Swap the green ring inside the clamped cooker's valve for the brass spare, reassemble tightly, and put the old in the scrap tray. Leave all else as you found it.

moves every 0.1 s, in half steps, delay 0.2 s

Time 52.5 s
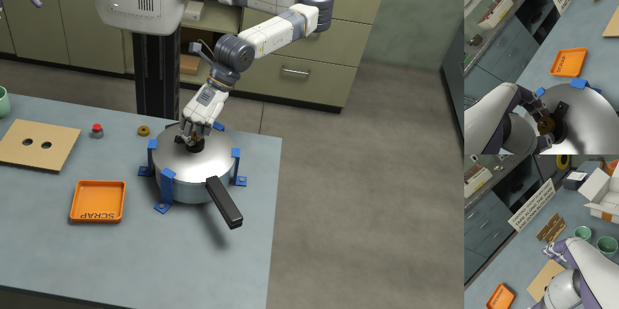C546 R390654502550558435413533463096t515488623i521606624m504606625r487607622l472604602e318651569 L499703461500600501549500587023t515473624i524435625m506436625r490460558l479460552e572655538

L498500501499400498500r500498499l500499499e458462462
L500500500501392497500
L499500498502386499500e425462438
L499500498502382499500
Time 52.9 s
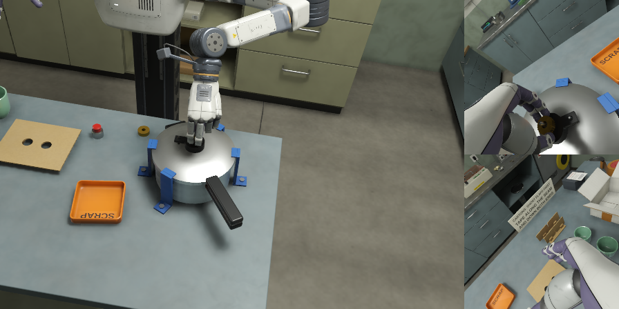C546 R390654502550558435413533463096t515488623i521606624m504606625r487607622l472604602e318651569 L499703461499600500481500598023t516473624i524435625m506436625r490458556l478458551e565648532

L499500498501382497500
L499500498501382497500e406486440
L499502498502384499500e402468454
L500500500502382499500e400462462
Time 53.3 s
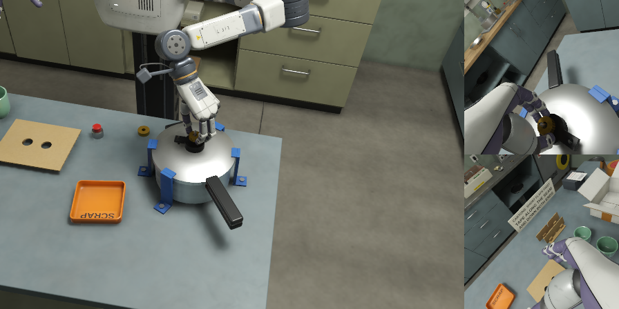C546 R390654502550558435413533463096t515488623i521606624m504606625r487607622l472604602e318651569 L499703461499600499415500552023t515473624i524435625m506436625r490457556l478458551e547644519

L500498500502394499500e410468470
L499498498502416499500
L499498498502446499500
L502496499503474501500e483500494
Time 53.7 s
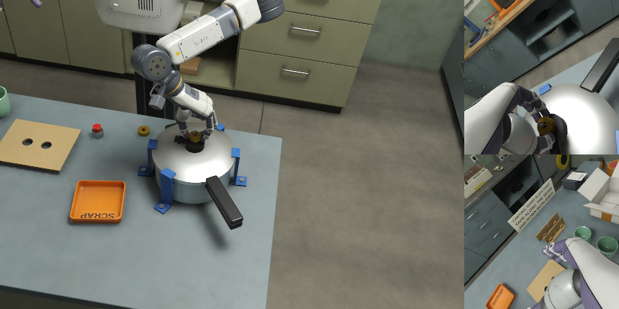C546 R390654502550558435413533463096t515488623i521606624m504606625r487607622l472604602e318651569 L499702461500600499402500482023t515473624i524435625m506436625r490457556l478458551e531638513

L502494499t503483495m499508497
hold
hold
hold
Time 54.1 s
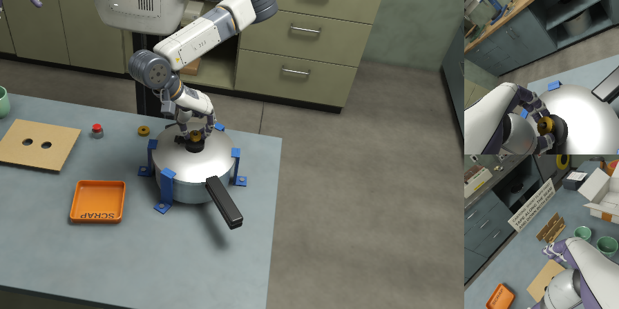C546 R390654502550558435413533463096t515488623i521606624m504606625r487607622l472604602e318651569 L499702461500600500404500471023t516473624i524435625m506436625r490457556l478458551e529638513

L499476498500500500500e492480507
L497452499500502500500e487462513
L490440503500508500500e489458516
L477444509500518500500e492464514
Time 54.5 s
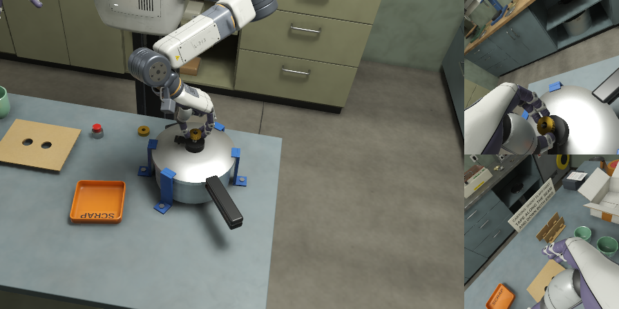C546 R390654501550558435413533463096t515488623i521606624m504606625r487607622l472604602e318651569 L499697461500600500404500471022t516473624i524435625m505436625r490457556l478458551e528634514

L455462515500528500500e486474508
L435484520500534500500t500484496m501507498e477480504
L422504526502536499500
L420514527502536499500
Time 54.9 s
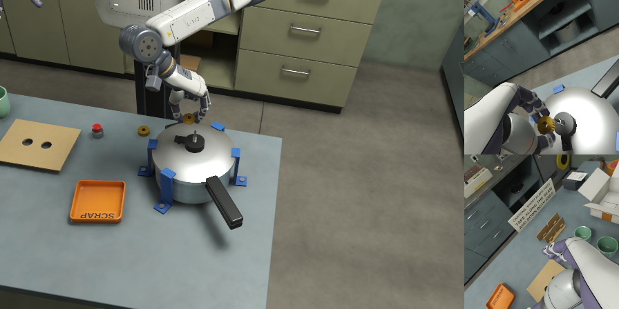C546 R390654502550558435413533463096t515488623i521606624m504606625r487607622l472604602e318651569 L491690464500600499401500489022t517473624i524434625m506436625r490457556l478458551e525628516

L422524526501538502500
L427530525501538502500
L427538525501538502500e467502492
L428542524500538500500
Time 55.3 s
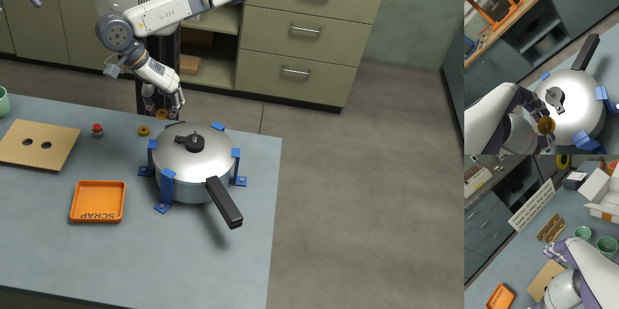C546 R390654502550558435413533463096t515488623i521606624m504606625r487607622l472604602e318651569 L475694469500600500401500515023t516473624i524435625m507436626r490457556l478458551e518628514

L432546522500538500500
L435552520498538501500
L441558519501538502500
L446564519501538502500
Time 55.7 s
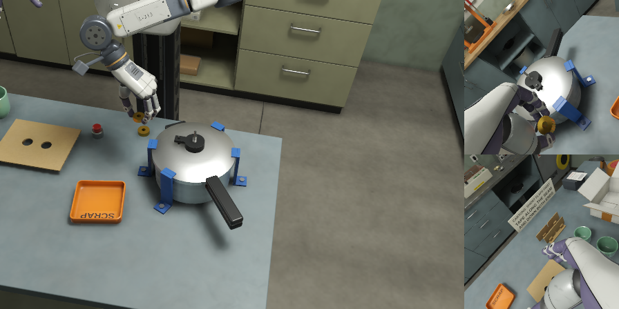C546 R390654502550558435413533463096t515488623i521606624m504606625r487607622l472604602e318651569 L460703474500600500409500542023t516473624i524435625m507436626r490457556l478458551e511631512

L456568517500536500500
L468568512498534501500t499484496m499508497
L481560507498526501500
L492548502500518500500
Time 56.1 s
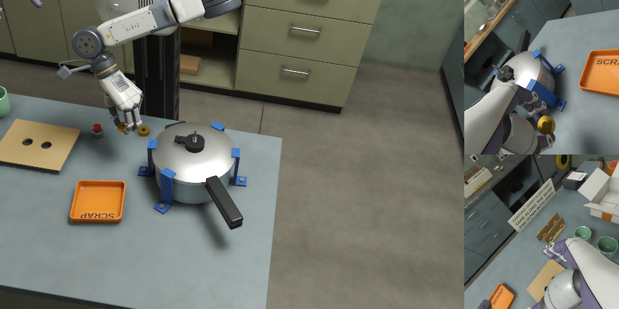C546 R390654502550558435413533463096t515488623i521606624m504606625r487607622l472604602e318651569 L451717477500600500423500564023t516473624i524435625m506436626r490457556l478458551e506637509

L500540500e507534489
L500536500e507538489
L500536500e507542489
L500534500500500500500e507544489
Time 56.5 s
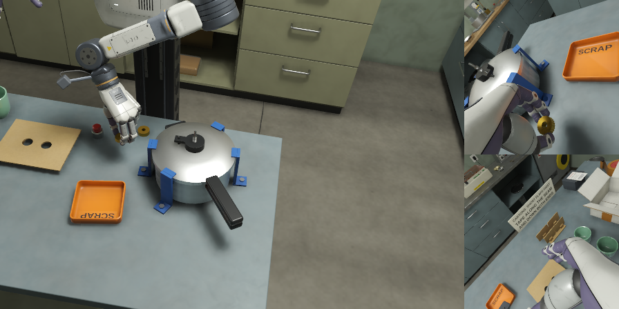C546 R390654502550558435413533463096t515488623i521606624m504606625r487607622l472604602e318651569 L450727478500600500429500570023t515473624i524435625m506436626r490457556l478458551e506644507

L502534499
L500536500
L500536500
L498532501
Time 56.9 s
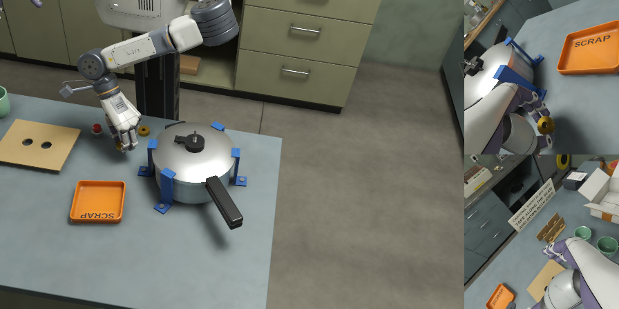C546 R390654502550558435413533463096t515488623i521606624m504606625r487607622l472604602e318651569 L450734478500600500429500570023t515473624i524435625m506436626r490457556l478458551e506651505

L500520500
L500510500t501488497i499506499m500506498
Lt500496499i500502499m500502499
Lt500501500i500499500m500499500
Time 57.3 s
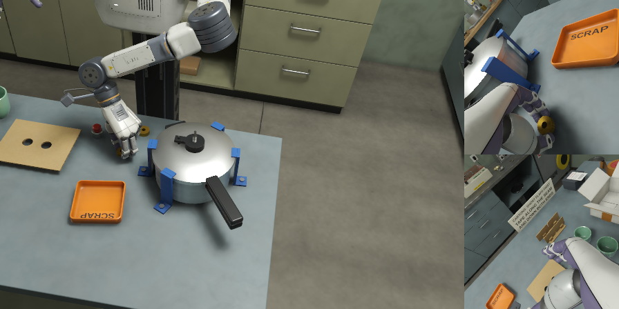C546 R390654502550558435413533463096t515488623i521606624m504606625r487607622l472604602e318651569 L450739478500600500429500570023t515473624i524435625m506436626r490457556l478458551e505654505

Lt500503500i500497500m500497500
Lt500505500i500495500m500495500
Lt500506500i500493500m500491499r500500503l501502502
Lt500504500i500496500m500494499r500501504l500502505
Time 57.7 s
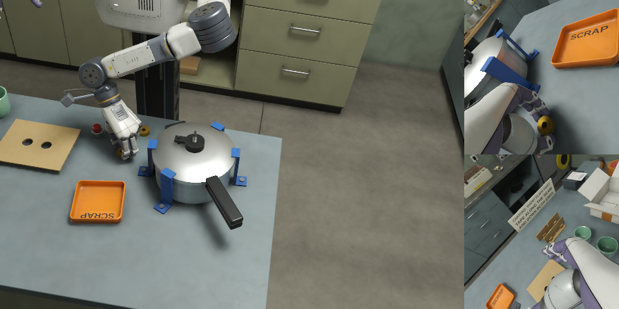C546 R390654502550558435413533463096t515488623i521606624m504606625r487607622l472604602e318651569 L450739478500600500429500570029t515476624i524431625m506432626r490457556l478458551e505654505

Lt500501500r500502507l501502505
Lr500501504l500501502
Lr500499503l500500502
Lm500501500r500500502l500500502
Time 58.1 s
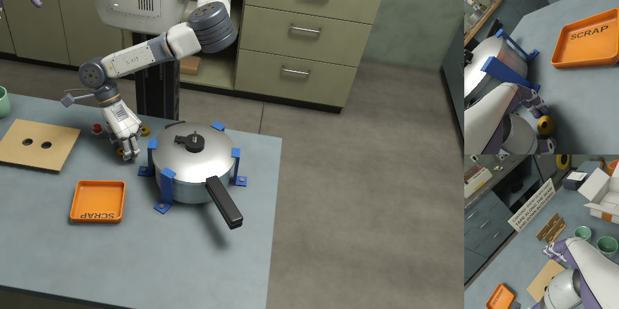C546 R390654502550558435413533463096t515488623i521606624m504606625r487607622l472604602e318651569 L450739478500600500429500570038t515480624i524427625m506427625r490459562l479461556e505654505

hold
Ll501500502
Lr500501501
L500488500t500511500i500489500m500489500r500501501
L500466500r500500501l500500501
L500442500r500500501
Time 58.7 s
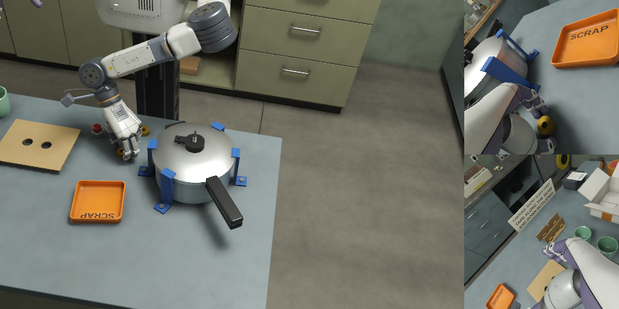C546 R390654502550558435413533463096t515488623i521606624m504606625r487607622l472604602e318651569 L450738478500600500429500570041t515481625i524425625m506425625r490460565l479461559e505654505

L500428500e515456510
L504422500500506500500e520448514
L508418498500516500500
L522418494500528500500
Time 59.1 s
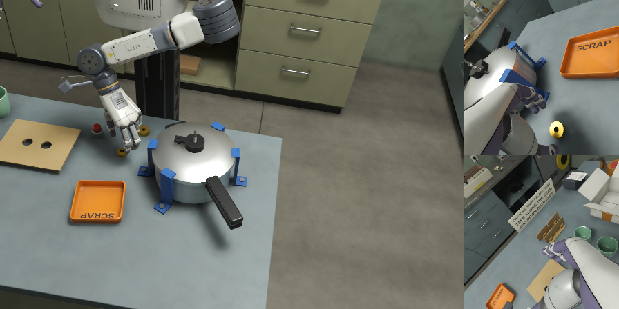C546 R390654502550558435413533463096t515488623i521606624m504606625r487607622l472604602e318651569 L450724477500600500430500571059t515490624i524417625m506416625r490460566l479461560e508646506

L538418486500534500500
L554422481500536500500
L567430479500538500500e601466540
L574438476500540500500e607478546
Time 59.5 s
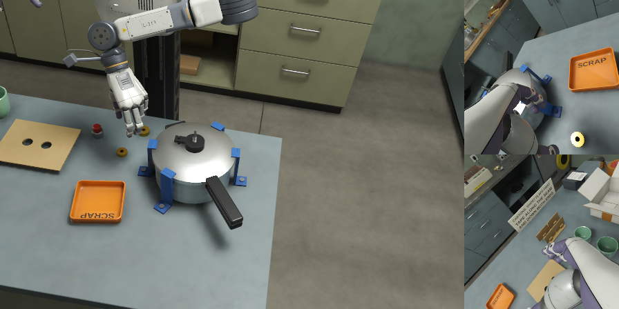C546 R390654502550558435413533463096t515488623i521606624m504606625r487607622l472604602e318651569 L457707475500600500447500585059t515490624i524417625m506416625r490460566l479461560e523637511

L580446473500540500500e610492551
L584454473500538500500e606506553
L587460471500538500500e604516557
L589468470500538500500e595524557
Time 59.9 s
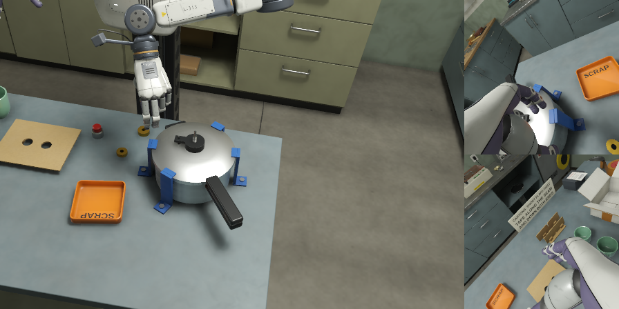C546 R390654502550558435413533463096t515488623i521606624m504606625r487607622l472604602e318651569 L473696470500600500473500596059t515490624i524417625m506416625r490460566l479461560e545634521

L592478470500538500500e585534556
L586494472500536500500e573538552
L573514475500534500500e558540542
L552532483500526500500e542534531
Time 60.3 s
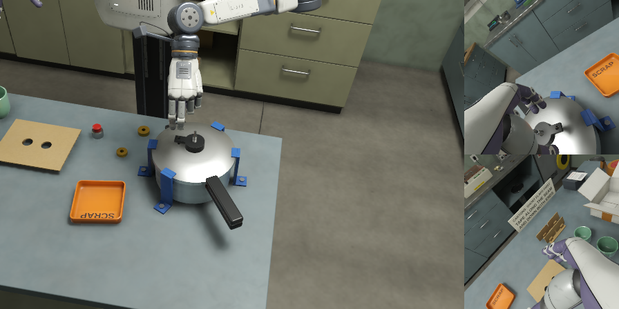C546 R390654502550558435413533463096t515488623i521606624m504606625r487607622l472604602e318651569 L492691464499600500500500600059t515490624i524417625m506416625r490460566l479461560e563641533

L527544491500516500500
L508552498499510498500
L500552500
L500550500
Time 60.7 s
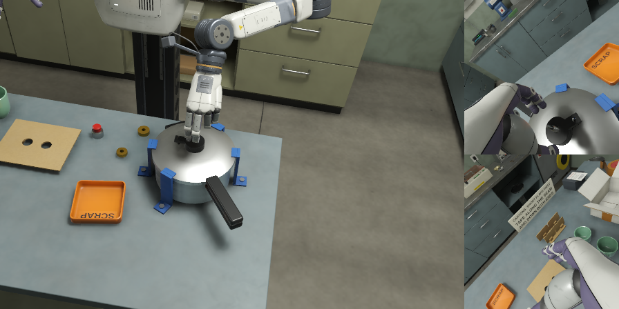C546 R390654502550558435413533463096t515488623i521606624m504606625r487607622l472604602e318651569 L499699461500600500514500599059t515490624i524417625m506416625r490460566l479461560e569647536

L500544500
L500534500
L500518500
L500504500
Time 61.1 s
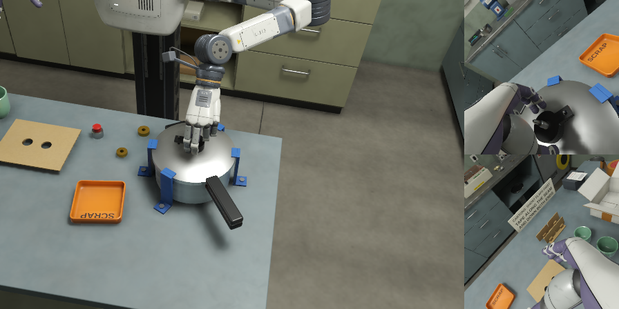C546 R390654502550558435413533463096t515488623i521606624m504606625r487607622l472604602e318651569 L499708461500600500514500599059t515490624i524417625m506416625r490460566l479461560e569650536

hold
Lt500494500i500505500m500505500
hold
Li500505500m500505500
Lt500496500i500505500m500505500
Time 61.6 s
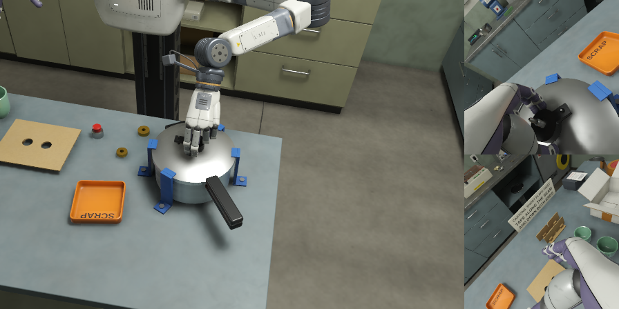C546 R390654502550558435413533463096t515488623i521606624m504606625r487607622l472604602e318651569 L499709461500600500514500599051t515486625i524420625m506420625r490460566l479461560e569651535

Lt500496500i500505500m500505500
Lt500501500i500505500m500505500
Lt500496500i499501500m500501500
Lt501489498i499504499m500503499r500500498l500500498
Lt501482497i499507499m500506498r500500497l501500497
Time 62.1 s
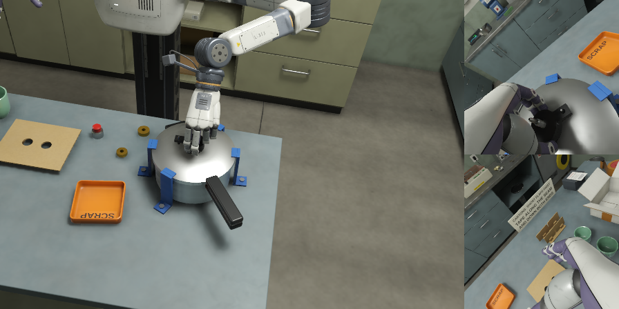C546 R390654502550558435413533463096t515488623i521606624m504606625r487607622l472604602e318651569 L499709461500600500514500599046t515485625i524424626m506424625r490460566l479461560e569651535

Lt501482497i499508499m500507498
Lt501482497i499510499m500509498r500500497l501499497
Lr500500497
Li499510498l500500498
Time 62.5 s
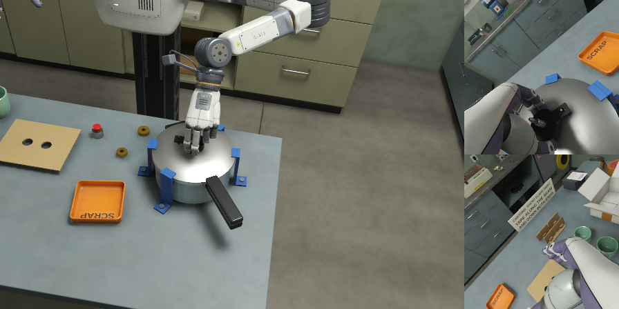C546 R390654502550558435413533463096t515488623i521606624m504606625r487607622l472604602e318651569 L499709461500600500514500599043t515482624i524424625m506424625r490460563l479461557e569651535

Lr500500497l500500498
hold
L500496500r500499497l500499498
L500476500
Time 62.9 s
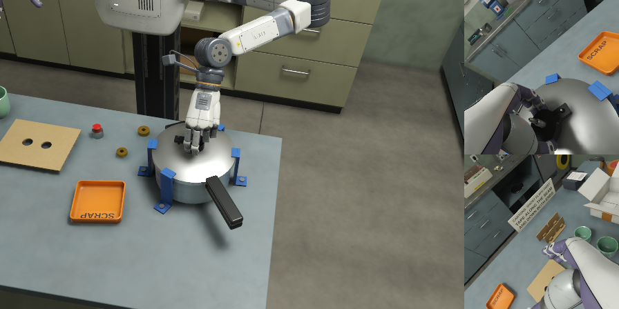C546 R390654502550558435413533463096t515488623i521606624m504606625r487607622l472604602e318651569 L499709461500600500514500599043t515483624i524425625m506425625r491460560l479460554e569651535

L500454500e499480505
L500436500r499499499l500499499e497474507
L498434501e497474507
L487442501500494500500
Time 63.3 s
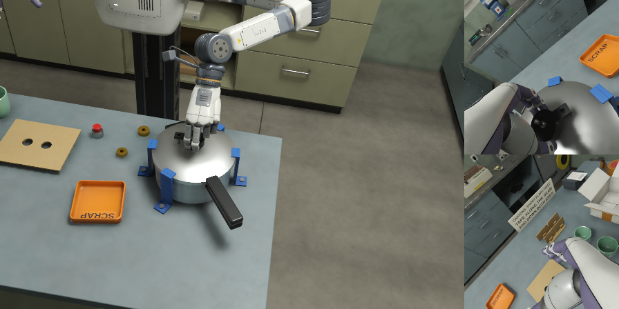C546 R390654501550558435413533463096t515488623i521606624m504606625r487607622l472604602e318651569 L499703461500600500514500599043t515483624i524425625m506425625r491459557l479459552e569647536

L469458500500488500500r500499499l500499499
L441484503500484500500
L419504504500480500500
L404522507502476499500e422470440
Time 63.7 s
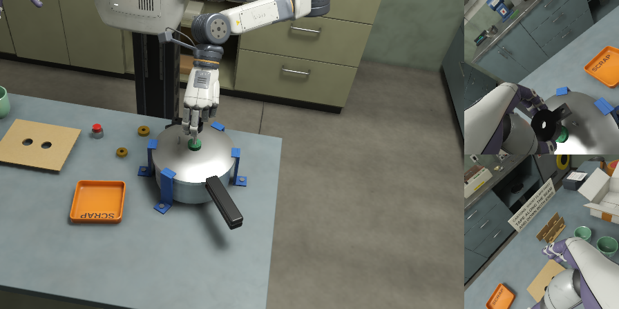C546 R390654502550558435413533463096t515488623i521606624m504606625r487607622l472604602e318651569 L495692461500600500509500600043t515483624i524425625m506425625r490458556l478458551e564642533

L398534505500474500500e408474436
L400542504500472500500e402484438
L399546507500472500500e394494440
L403548505500474500500e393502445
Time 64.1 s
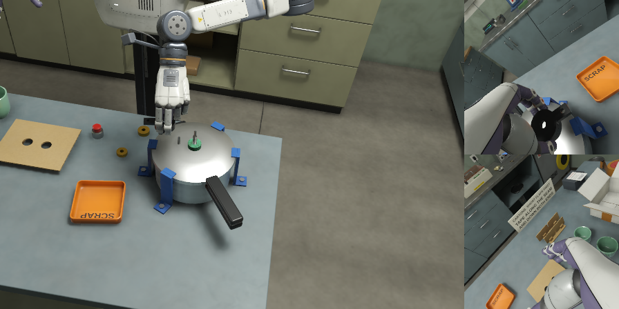C546 R390654502550558435413533463096t515488623i521606624m504606625r487607622l472604602e318651569 L475697463500600500492500600043t515483624i524425625m506425625r490458556l478458551e546638521

L405552505500474500500e390510452
L407556504500474500500e388520457
L408560506500472500500e385530464
L412562504498474501500e389538471
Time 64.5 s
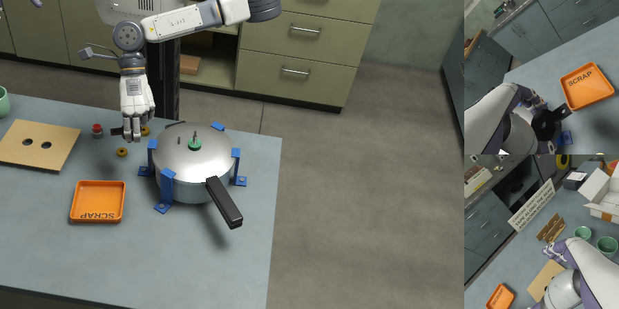C546 R390654502550558435413533463096t515488623i521606624m504606625r487607622l472604602e318651569 L455707464500600500472500596043t515483624i524425625m506425625r490458556l478458551e523640510

L417568505498474501500e392542479
L435566504500476500500
L454562502500480500500
L475552501
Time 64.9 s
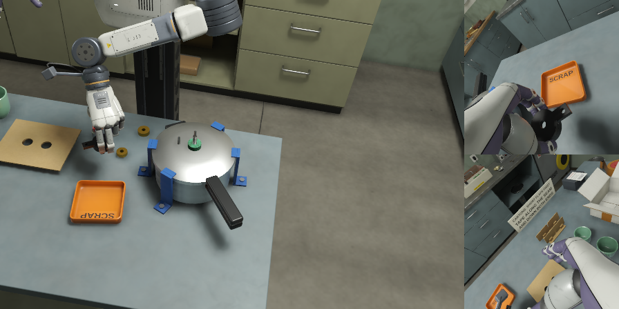C546 R390654502550558435413533463096t515488623i521606624m504606625r487607622l472604602e318651569 L437721465500600500455500589043t515483624i524425625m506425625r490458556l478458551e501648506

L491542501500496500500
L500534500
L500534500
L500534500
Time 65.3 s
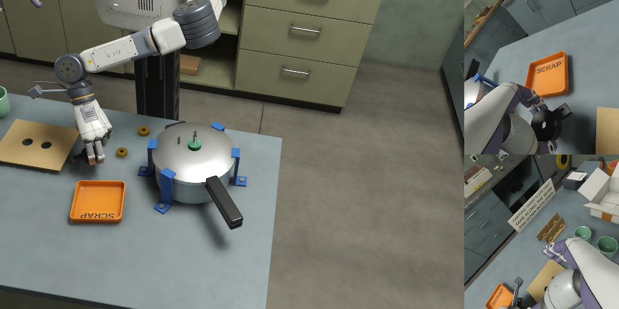C546 R390654501550558435413533463096t515488623i521606624m504606625r487607622l472604602e318651569 L433731465500600500448500586043t515483624i524425625m506425625r490458556l478458551e495655505

L500532500498500501500e495514499
L500522500e496504500
L500510500t501486498i499507499m500506499
Lt500495500i500502500m500502500
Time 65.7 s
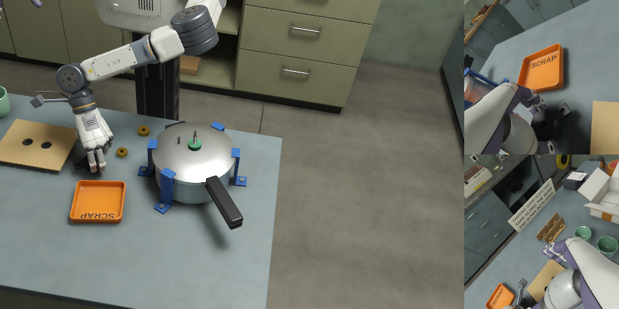C546 R390654501550558435413533463096t515488623i521606624m504606625r487607622l472604602e318651569 L433738465500600500448500586043t515483624i524425625m506425625r490458556l478458551e494658505

Lt500501500i500499500m500499500
Lt500503500i500497500m500497500
Lt500505500i500495500m500495500
Lt500506500i500493500m500493500r500500503l501502502
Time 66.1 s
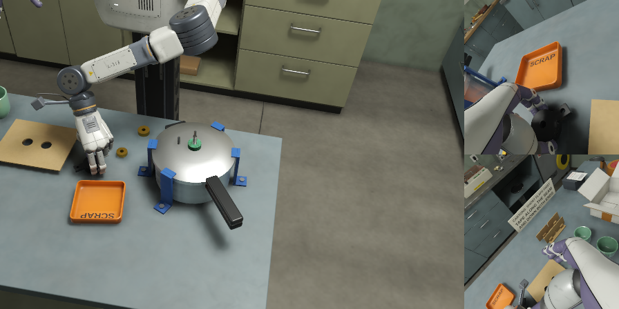C546 R390654502550558435413533463096t515488623i521606624m504606625r487607622l472604602e318651569 L433739465500600499448500586046t515484625i524423625m506424625r490458556l478458551e494658505

Lt500504500i500495500m500495500r500501504l501503504
Li499498500r500500505l500501504
Lt501500500r500500504l500501503
Lr500500504
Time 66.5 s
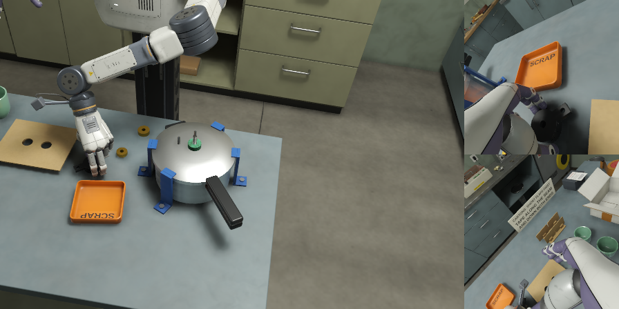C546 R390654502550558435413533463096t515488623i521606624m504606625r487607622l472604602e318651569 L433739465500600499448500586058t514490625i524417625m506417625r490458559l479460554e494658505

Lm501500500r500500502l500500502
Lr500500502l500500502
hold
Lr500501501l500500502
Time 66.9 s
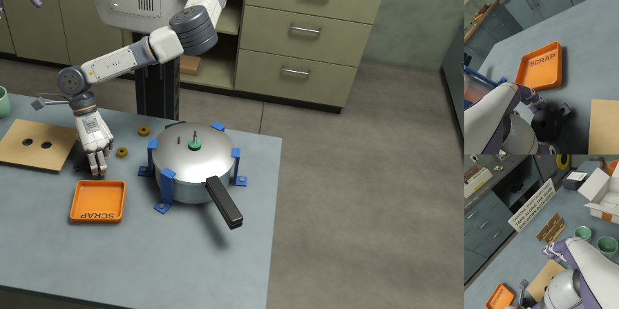C546 R390654502550558435413533463096t515488623i521606624m504606625r487607622l472604602e318651569 L433739465500600499448500586058t515490625i523417625m507417625r490458564l478460557e494658505

L500488500r500501501
L500464500l501500501
L504442500t500495500i500505500m500505500r500501501l501501501
L509432499502504499500
L525426499502512499500i500505500m500505500
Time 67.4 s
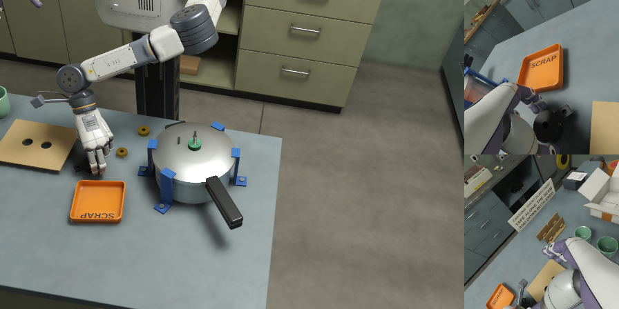C546 R390654501550558435413533463096t515488623i521606624m504606625r487607622l472604602e318651569 L433734465500600499448500586057t515490625i523417625m507417625r490459565l478460559e496654505

L550426498500520500500t500496500i500504500m500503500e573448510
L574426495500526500500i500502500e598446516
L586432495500526500500e609452523
L590436495500526500500t500495499i500503499m500504499l500500499e615462532
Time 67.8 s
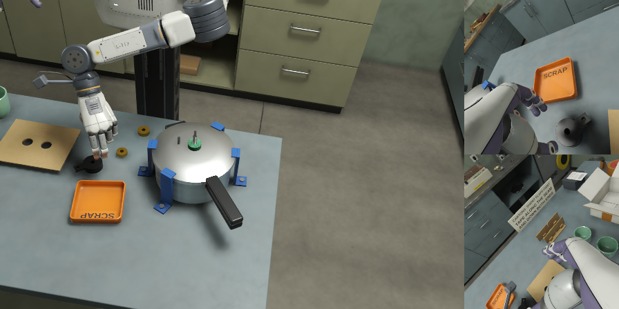C546 R390654501550558435413533463096t515488623i521606624m504606625r487607622l472604602e318651569 L440719465500600500457500590046t515484625i523424626m507423625r490460566l479461560e510644507

L593440496500528500500t500499500i500501500m500501500l500499500e619472538
L595444495502528499500e616482545
L597448495501528502500i500499500e613490551
L600452496500526500500e611498557
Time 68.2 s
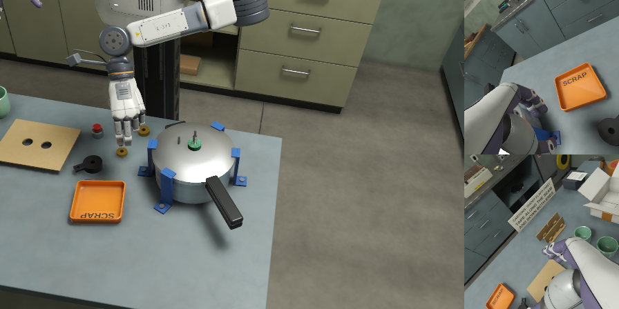C546 R390654502550558435413533463096t515488623i521606624m504606625r487607622l472604602e318651569 L459706463500600499476501597041t515481624i523425625m507425625r490460566l479461559e533638514

L602456495500526500500l500501500e604506561
L604462494500528500500e597516565
L604470494500528500500e588524566
L592486494500524500500
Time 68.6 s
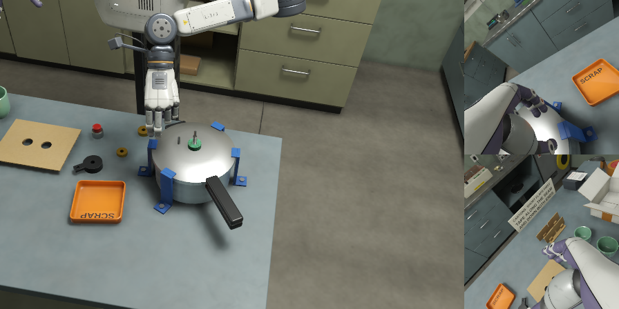C546 R390654502550558435413533463096t515488623i521606624m504606625r487607622l472604602e318651569 L480696462500600500495500600042t515482625i523425625m507425625r490460566l479461560e556639527

L574504495500520500500
L547524497502514499500
L522540498502508499500
L506548499
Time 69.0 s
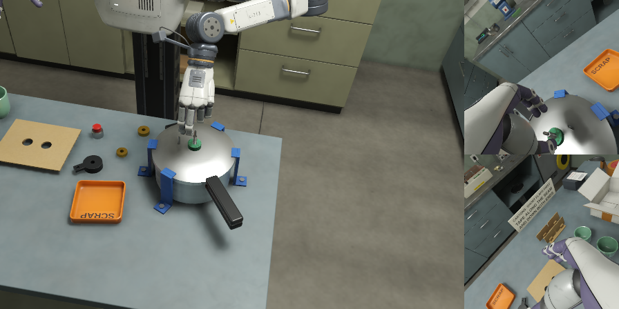C546 R390654502550558435413533463096t515488623i521606624m504606625r487607622l472604602e318651569 L497694461499600500511500599042t515482625i523425625m507425625r490460566l478461560e568645536

L500552500
L500550500
L500546500e501508497
L500532500
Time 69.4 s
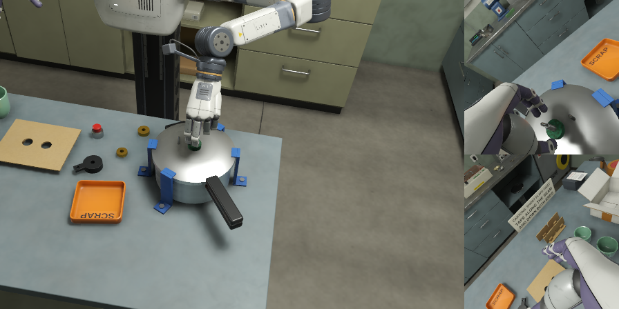C546 R390654502550558435413533463096t515488623i521606624m504606625r487607622l472604602e318651569 L499704461500600500514500599042t515482625i523425625m507425625r490460566l478461560e569649536

L498516501
hold
hold
Lt500494500i500504500m500505500
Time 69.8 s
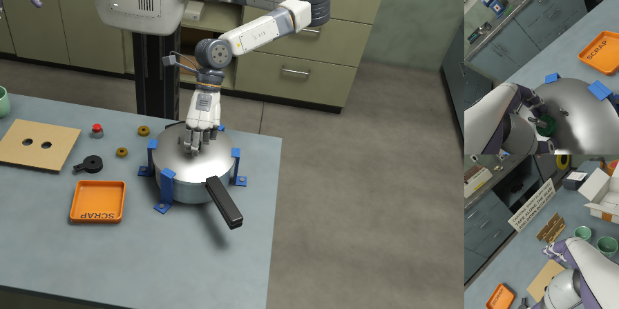C546 R390654502550558435413533463096t515488623i521606624m504606625r487607622l472604602e318651569 L499709461500600500514500599042t515482625i523425625m507425625r490460566l478461560e569650535

hold
Li500504500m500505500
Lt500495500i500504500m500505500
Lt500495500i500504500m500505500
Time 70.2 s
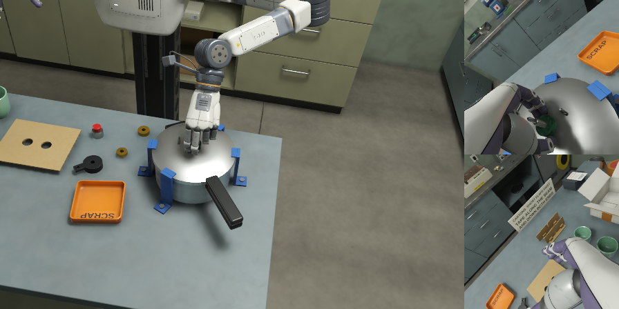C546 R390654502550558435413533463096t515488623i521606624m504606625r487607622l472604602e318651569 L499709461500600500514500599033t515477625i523429625m507430625r490460566l478461560e569650535

Lt500495500m500505500
Lt500500499i500504501m500500499
Li500504500
Lt500494499i500500499m500503499
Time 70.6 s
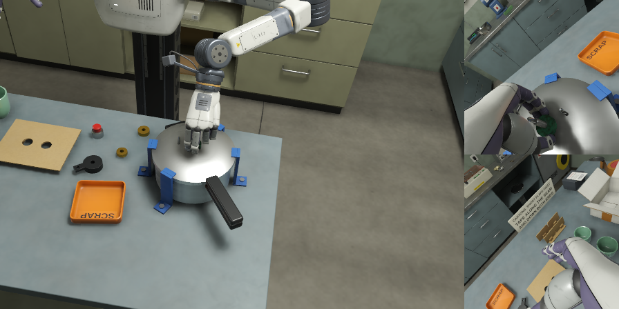C546 R390654502550558435413533463096t515488623i521606624m504606625r487607622l472604602e318651569 L499709461500600500514500599029t515476625i523432625m507432626r490460566l478461560e569650535

Lt501486498i500502499m499507499r500500498l501499498
Lt501483497i499503499m499507499r500500497
Lt501484496i499506499m500508498r500500497l501499497
Li499507498m500509497r500500497
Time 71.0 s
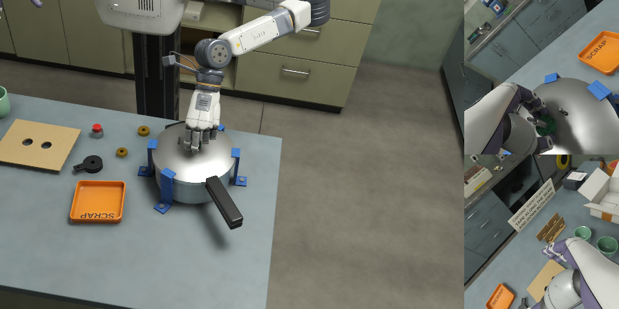C546 R390654502550558435413533463096t515488623i521606624m504606625r487607622l472604602e318651569 L499709461500600500514500599026t516474625i524432625m506433626r490460564l479461558e569650535

Lr500500497l500500498
Lt500485496r500500497l500500498
Lt500484496r500500497l500500498
Lm500509497l500499498
L500496500t501483495r500499497l500499498
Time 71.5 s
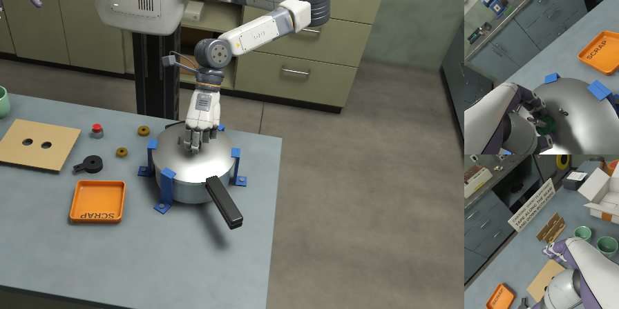C546 R390654502550558435413533463096t515488623i521606624m504606625r487607622l472604602e318651569 L499709461500600500514500599026t516474625i523433625m506433626r490460560l479460555e569650535

L500476500i499507498m500510496l500499498
L499452498l500499498
L500432500r499499499
L497426499
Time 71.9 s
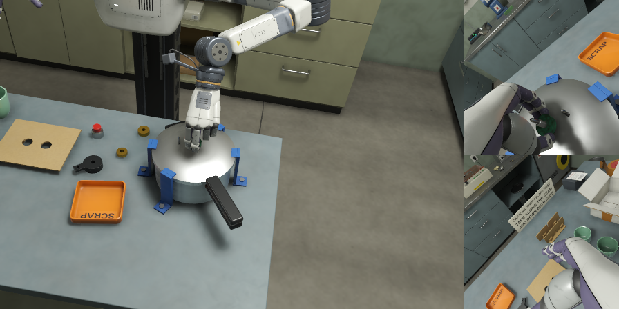C546 R390654501550558435413533463096t515488623i521606624m504606625r487607622l472604602e318651569 L499705461500600500514500599026t516474624i523433625m507433625r491459557l478459552e569649536

L487436494500494500500
L470456485500488500500t501482495r500498499e468466477
L444482473500482500500e445464456
L422504463499478498500e424468439
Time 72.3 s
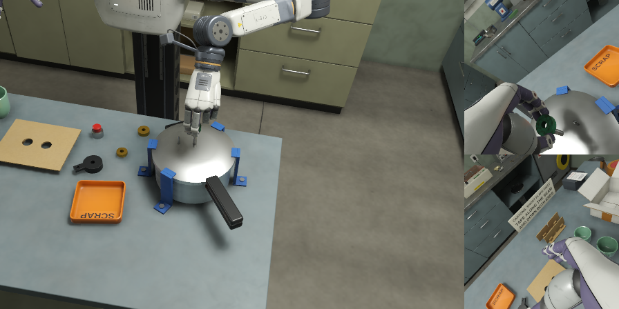C546 R390654502550558435413533463096t515488623i521606624m504606625r487607622l472604602e318651569 L496693460499600500510500600026t516474624i523433625m507433625r490458556l478458551e566644535

L407524458499474498500e406478428
L402536456500472500500e393488427
L403542455500470500500e387496432
L406548456500470500500
